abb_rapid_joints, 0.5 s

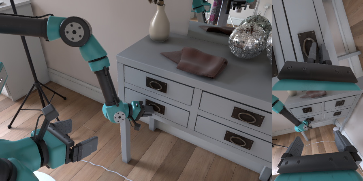R joints 39 37 130 105 57 -8, 464 -305 860, 77 55 -30, 60 -80 7, 94. L joints -7 93 75 17 -65 49, 768 71 564, 96 6 -26, -26 28 -92, 12. Camera 515 -730 1290, 18 79 -58, 97 -22 0
T_ROB_R: MoveAbsJ [39.1,36.9,130.2,105.3,57.3,-8.2], vmax, fine, tool0;
T_ROB_R: g_MoveTo 94.0;
T_ROB_L: MoveAbsJ [-7.3,93.0,74.8,16.7,-65.5,49.0], vmax, fine, tool0;
T_ROB_L: g_MoveTo 12.4;

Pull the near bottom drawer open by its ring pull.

T_ROB_L: MoveAbsJ [-7.7,92.9,75.6,17.2,-66.1,49.1], vmax, fine, tool0;
T_ROB_L: g_MoveTo 0.0;
